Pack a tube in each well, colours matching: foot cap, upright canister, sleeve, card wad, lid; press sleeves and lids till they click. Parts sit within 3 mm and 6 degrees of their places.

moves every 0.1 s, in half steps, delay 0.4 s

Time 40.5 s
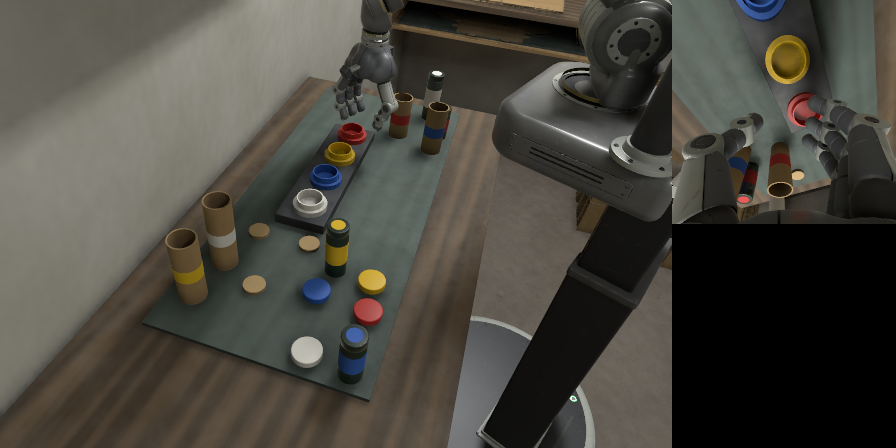C542 R527647517498600502428497569058t500459676i530539678m500540678r470539678e548496463

R573476575
R575476575500502498500
R575478575
R573480575500502498500
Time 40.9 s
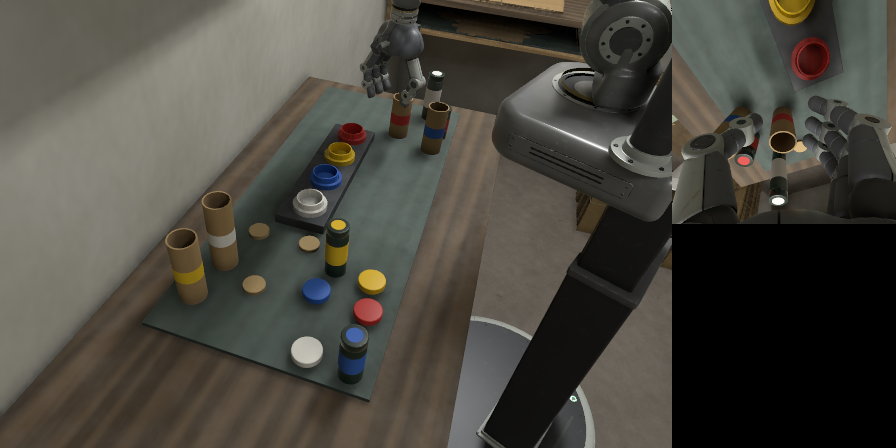C542 R543640533498600501428498569058t500458676i530540678m500540678r470540678e556492473

R570484570
R564488565
R554492553
R542500541498502498500e507516530
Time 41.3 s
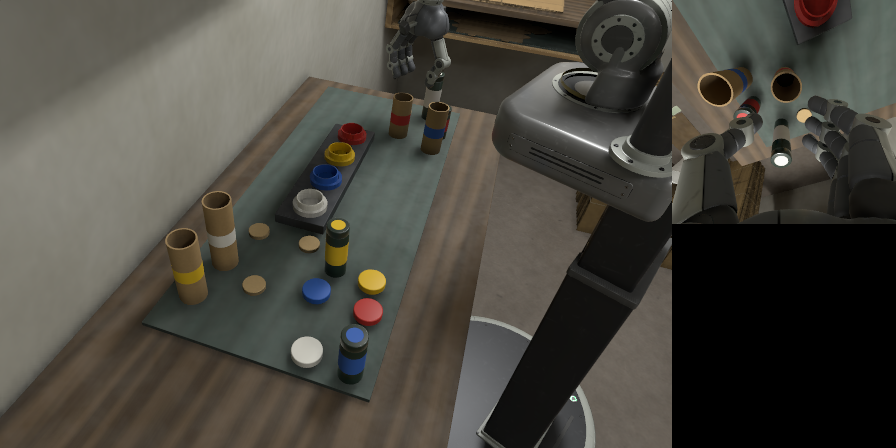C542 R560635550499600501429499570058t500458676i530539678m500540678r470539678e564492482

R522512524e496518522
R507520507e494512513
R500512500502500500500e495506505
R500504498
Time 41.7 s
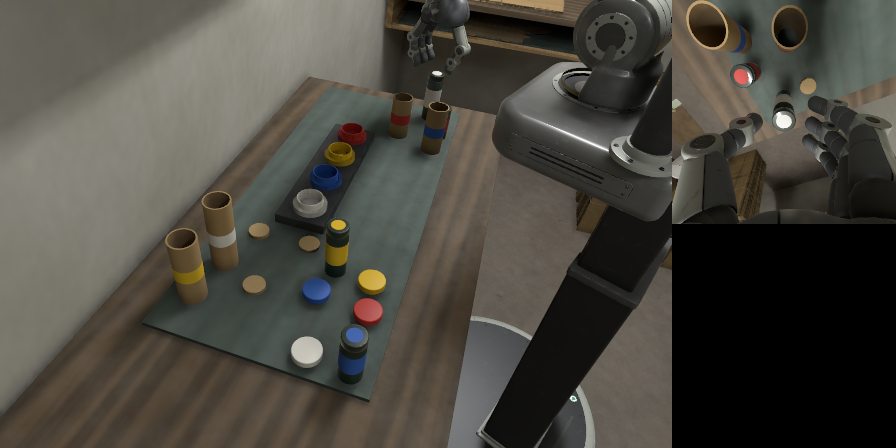C542 R573632564499600500430499571058t500458676i530539678m500540678r470539678e569494492

hold
hold
R498536500t500504500i500496500m500496500r500496500
R498568500t500512500i500489500m500488500r500489500
